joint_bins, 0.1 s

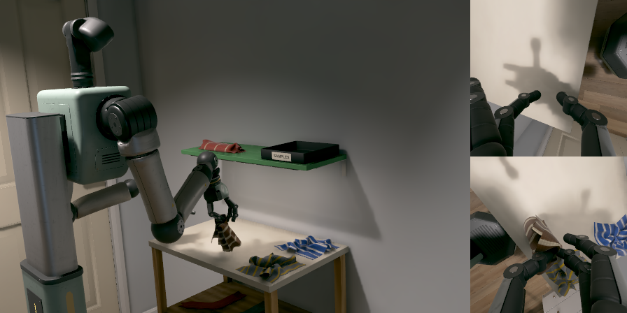R joints 10 0 -26 107 -4 -105 54, 511 -65 150, 23 0 -97, 89 -41 21, 0, tips 0 -1 142, 23 32 147, 0 16 148, -23 33 146. L joints -13 -1 0 116 -16 -81 16, 467 200 68, 37 -5 -93, -93 -1 -37, 25, tips 0 22 145, 23 -103 129, 0 -20 147, -23 -103 129. Torso joints 846. Base. Camera -614 -1416 701, 66 73 -18, 74 -67 -6

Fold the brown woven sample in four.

126 128 129 128 124 130 119 0 128 128 128 128 128 128 128 128 128 128 128 128 128 128 128 128 128 128 128 49 128 128 128 128 128 128 128 128 128 128 128 128 128 128 128 128
